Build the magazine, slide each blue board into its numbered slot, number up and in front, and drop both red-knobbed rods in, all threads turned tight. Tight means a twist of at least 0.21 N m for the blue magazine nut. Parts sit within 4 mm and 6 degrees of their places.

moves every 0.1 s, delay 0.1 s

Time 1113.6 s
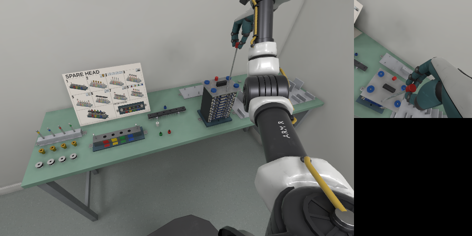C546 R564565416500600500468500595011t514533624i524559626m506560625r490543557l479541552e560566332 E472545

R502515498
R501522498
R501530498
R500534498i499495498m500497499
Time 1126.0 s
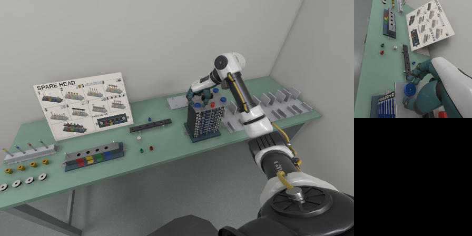C546 R526618386500600500402500521029t515524624i524568626m506568626r490540566l479539559e570601314 E472545

R499498499500501500500t500504500i500494500m500494500
Rt500504500i500494500m500494500
R500499499500501500500t500506499i500496499m500496499
R500499499500502500500t502520493i498490496m499491495r500500498l500501498
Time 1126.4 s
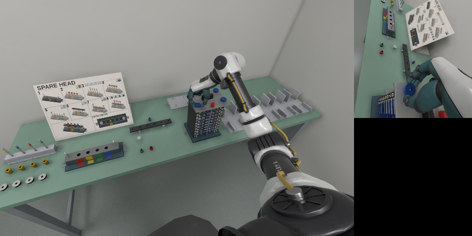C546 R526618386500600500402500522023t515526625i524563626m506564626r490540566l479539559e570601314 E472545

R500499499500506500500t503533487i497484494m499485492r500500497l500500497
R500498499501510500500t504537484i497482493m499483491l501500497
R500498499501516500500i497481493m499482492r500500497l501500497
R500498499500520499500r500500497
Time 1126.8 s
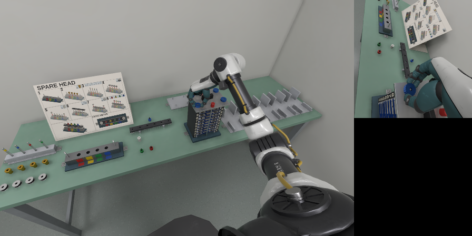C546 R526618386500600500405500531019t515529624i524563625m506563625r490540563l479539557e572603312 E472545

R499498499500519500500t505536484l500500498
R499498499500515500500i497480492r500500497l500500498
R499498499500509500500
Rr500501497l500501498
